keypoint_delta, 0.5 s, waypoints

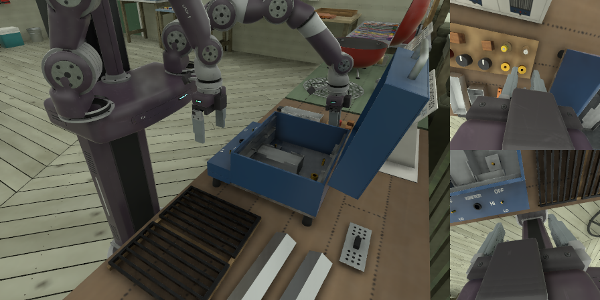R -42 386 670, 0 100 0, -53 0 -85, 94. L 399 475 860, 11 99 -7, -53 0 -85, 30. Base. Camera 594, 0 56 83, 100 0 0

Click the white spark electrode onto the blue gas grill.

R500500500500501500500501500 L515514491523494486523494486 B500500500
